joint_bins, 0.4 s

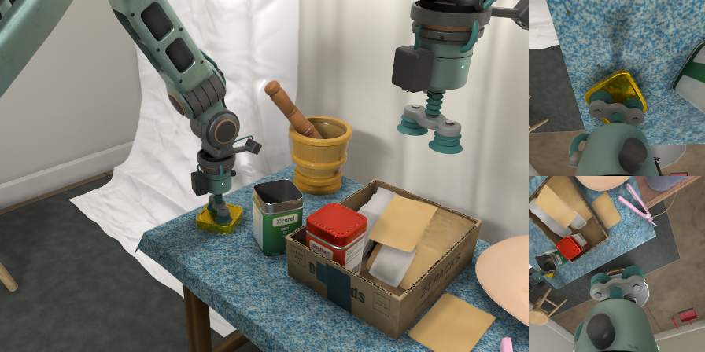R joints 139 -8 18 70 17 -68 4, 625 -94 345, 0 0 -100, 0 -100 0, 40. L joints 113 7 -7 89 -4 -24 -11, 563 335 16, 0 0 -100, -6 -100 0, 0. Torso joints 401. Camera 247 -440 571, 41 77 -49, 88 -47 0

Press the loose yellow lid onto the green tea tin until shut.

129 128 128 129 128 129 128 255 145 126 128 140 129 123 131 0 128
